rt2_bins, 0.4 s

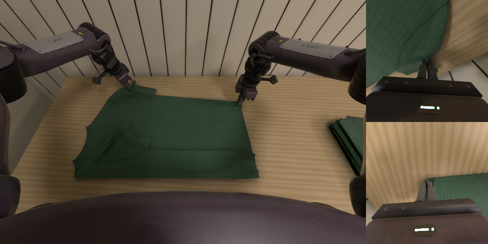R 591 -271 32, 0 0 -100, -100 0 0, 4. L 675 268 52, 19 -12 -97, 70 71 5, 4. Base. Head 0 58. Camera 127 0 602, 53 0 -85, 0 -100 0

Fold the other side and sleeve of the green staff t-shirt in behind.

0 120 128 138 128 128 128 249 105 128 153 139 135 94 247 128 128 128 128 128
